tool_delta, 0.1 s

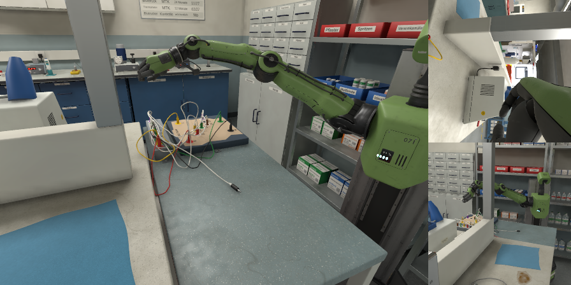R -264 155 830, -76 59 28, -43 -13 -89, 6, tips 18 32 106, 18 62 108, 6 43 74, -10 40 66. Base. Camera 411, 0 45 89, 100 -1 0

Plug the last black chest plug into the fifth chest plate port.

R515513468494519502499t500500500i500500500m500500500r500500500 B500500500
